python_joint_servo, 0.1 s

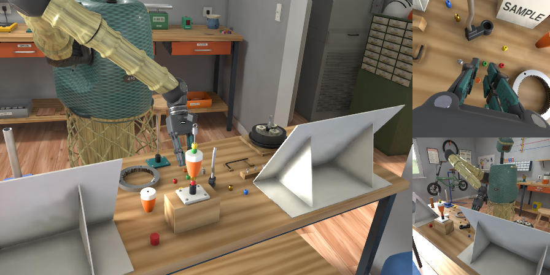R joints 121 21 48 124 65 63 121, 682 -34 50, 54 -12 -84, -21 -98 0, 21. Torso joints 555. Camera 1502 -578 613, -72 54 -44, 58 81 5
arm.servo_j([2.116, 0.369, 0.841, 2.163, 1.128, 1.105, 2.107])
arm.gripper.move(0.021)
torso.move(0.555)

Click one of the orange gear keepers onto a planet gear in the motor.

arm.servo_j([2.092, 0.362, 0.831, 2.160, 1.097, 1.104, 2.129])
